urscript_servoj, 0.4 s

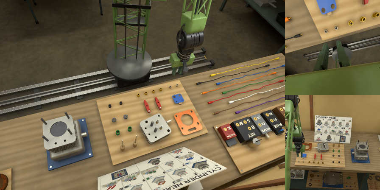R joints -19 49 117 0 14 4, 731 233 112, 0 0 -100, 26 -97 0, 24. Torso joints 853. Base. Camera 1339 -40 864, -53 9 -85, 4 100 9
servoj([-0.3337, 0.8587, 2.0343, 0.0062, 0.2520, 0.0668])
rq_move(196)
set_torso([0.853])
set_base([0.000, 0.000, 0.0000])

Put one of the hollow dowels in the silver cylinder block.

servoj([-0.3625, 0.9661, 1.9784, 0.0075, 0.1934, 0.0447])
set_base([0.000, 0.000, 0.0002])
